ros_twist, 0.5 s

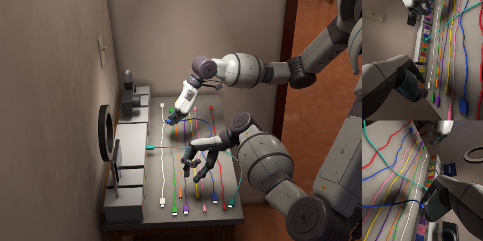R 694 -120 93, 56 -13 -81, 9 99 -10, 3, tips 18 41 152, 24 74 155, 9 56 79. L 552 203 97, 33 55 -77, -90 44 -7, 8, tips 21 -38 153, 23 -78 155, 9 -54 93. Base. Camera 327 1274 1084, 19 -80 -57, -98 -21 -4

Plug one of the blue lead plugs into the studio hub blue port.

right_twist: {linear: {x: 0.039, y: 0.114, z: -0.021}, angular: {x: 0.32, y: -0.30, z: 0.53}}
right_gripper: {position: 0.000}
right_thumb: {thumb_x: 0.000, thumb_y: 0.000, thumb_z: 0.000}
right_index: {index_x: 0.000, index_y: 0.000, index_z: 0.000}
right_middle: {middle_x: 0.000, middle_y: 0.000, middle_z: 0.000}
left_twist: {linear: {x: 0.000, y: 0.000, z: 0.000}, angular: {x: 0.00, y: 0.00, z: 0.00}}
left_gripper: {position: 0.008}
left_thumb: {thumb_x: 0.000, thumb_y: 0.000, thumb_z: 0.000}
left_index: {index_x: 0.000, index_y: 0.000, index_z: 0.000}
left_middle: {middle_x: 0.000, middle_y: 0.000, middle_z: 0.000}
cmd_vel: {linear: {x: 0.000, y: 0.000}, angular: {z: 0.000}}
